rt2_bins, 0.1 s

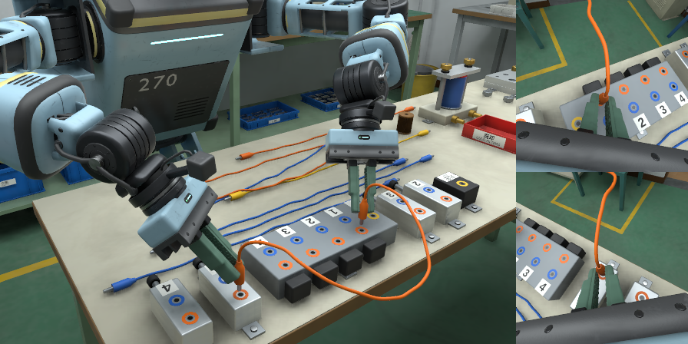R 687 -215 885, 49 44 -75, 68 -74 1, 12. L 669 45 880, 52 -38 -76, -59 -81 0, 12. Base. Camera 1091 -461 1274, -72 51 -47, 57 82 1

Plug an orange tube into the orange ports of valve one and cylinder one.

0 128 128 126 128 128 128 255 128 128 127 128 128 128 254 128 128 128
